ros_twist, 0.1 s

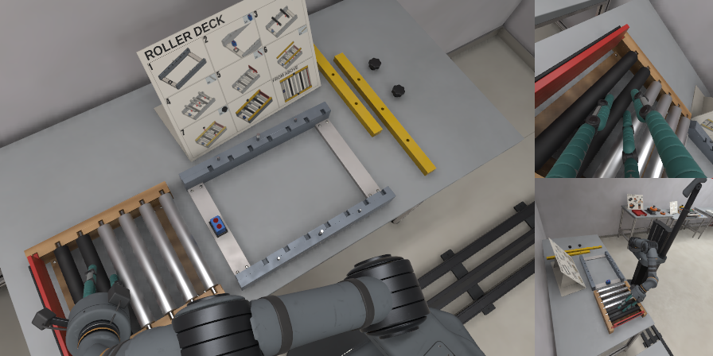R 519 459 908, 66 2 -75, 75 2 66, 41. Base. Camera 252 252 1783, 32 -23 -92, -49 -87 5

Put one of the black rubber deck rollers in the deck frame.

twist: {linear: {x: 0.000, y: 0.000, z: 0.000}, angular: {x: 0.00, y: 0.00, z: 0.00}}
gripper: {position: 0.034}
cmd_vel: {linear: {x: 0.000, y: 0.000}, angular: {z: 0.00}}
